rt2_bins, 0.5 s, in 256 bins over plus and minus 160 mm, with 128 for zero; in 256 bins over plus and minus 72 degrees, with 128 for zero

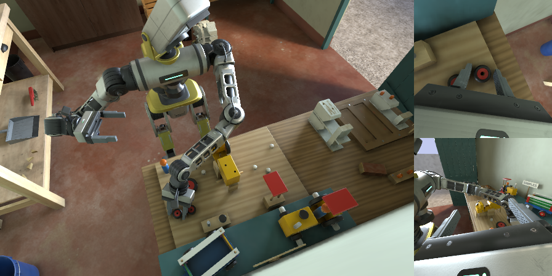R 276 -247 308, 32 94 -7, 93 -30 21, 110. L 552 -158 35, 40 -31 -86, -60 -80 0, 50. Base. Camera 809 -86 918, -52 15 -84, 34 94 -5

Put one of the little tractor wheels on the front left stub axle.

0 128 128 128 128 128 128 0 127 129 134 127 129 129 195 128 128 128
